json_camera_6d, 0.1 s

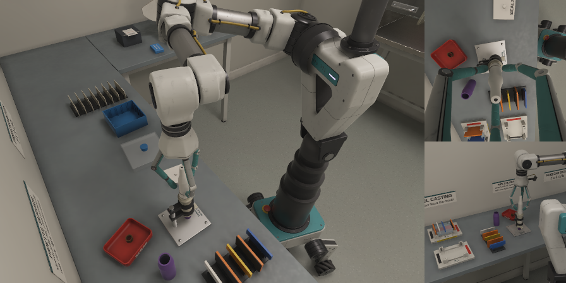R -73 114 677, -1 70 72, 100 3 -2, 35, tips 0 -24 199, 21 11 199, -20 12 200. Camera 732, 1 -70 -71
{"arm": {"position": [-0.073, 0.114, 0.677], "rotation": [0.041, -0.714, 0.699, 0.999, 0.034, -0.024], "gripper": 0.035, "thumb": [0.000, -0.024, 0.199], "index": [0.021, 0.011, 0.199], "middle": [-0.020, 0.012, 0.200]}}

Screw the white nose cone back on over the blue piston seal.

{"arm": {"position": [-0.073, 0.114, 0.677], "rotation": [-0.576, -0.587, 0.569, 0.818, -0.406, 0.408], "gripper": 0.034, "thumb": [0.000, -0.024, 0.199], "index": [0.020, 0.011, 0.199], "middle": [-0.020, 0.012, 0.200]}}
